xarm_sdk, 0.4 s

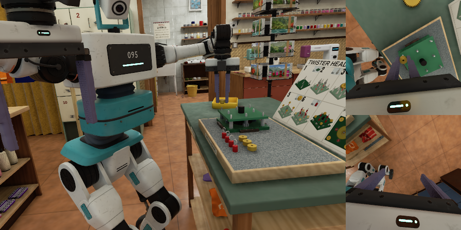R 330 -386 219, 0 0 -100, 0 -100 0, 128. L 356 279 129, 0 0 -100, 95 32 0, 25. Base. Camera 707 -564 333, -56 78 -28, 82 57 -6
right.set_servo_cartesian([330.3, -385.9, 218.6, 180.0, 0.0, -0.1])
right.set_gripper_position(850)
left.set_servo_cartesian([355.5, 278.5, 129.3, -179.9, -0.1, 108.4])
left.set_gripper_position(168)
base.move(0.0, 0.0, 0.0)

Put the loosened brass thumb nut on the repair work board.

right.set_servo_cartesian([330.4, -386.1, 218.5, 180.0, 0.0, -0.1])
left.set_servo_cartesian([381.2, 249.6, 141.2, -179.8, -0.2, 72.3])
left.set_gripper_position(0)
